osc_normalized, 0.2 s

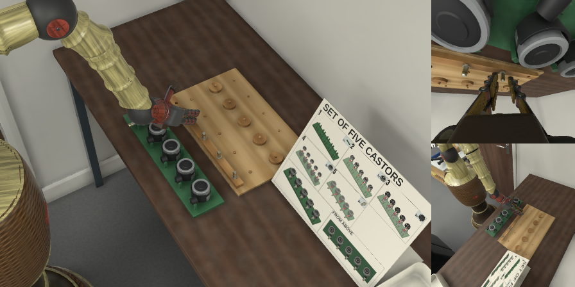R 646 246 54, 52 48 -71, -68 73 0, 25. Base. Camera 432 -1048 1491, 14 62 -77, 97 -23 -1

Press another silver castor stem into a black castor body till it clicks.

[0.000, 0.000, 0.000, -0.001, 0.002, 0.014, 1.00, 0.000, 0.000, 0.000]
